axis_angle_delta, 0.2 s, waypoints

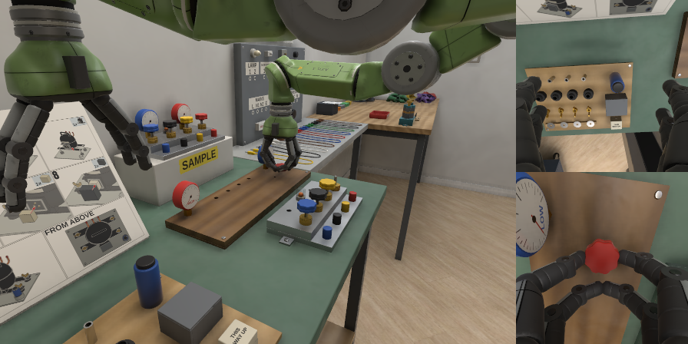R 581 -217 35, 1 0 -100, -97 -23 -1, 31, tips 18 -23 146, 18 24 146, -18 6 140, -18 -5 141. L 530 323 193, 0 0 -100, 0 -100 0, 126, tips 18 74 147, 18 -74 147, -18 -74 147, -18 74 147. Base. Camera 156 473 323, 55 -76 -35, -81 -59 0

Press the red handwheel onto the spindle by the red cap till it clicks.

right position: -2.9 0.0 1.3; rotation: 0.00 0.00 -1.00 24.4; gripper: 1.6; thumb: 0.0 2.1 -0.8; index: 0.0 -2.9 -1.2; middle: 0.0 -1.0 -0.5; ring: 0.0 1.0 -0.5
left position: -0.1 0.0 0.0
base: 0.0 0.0 0.0
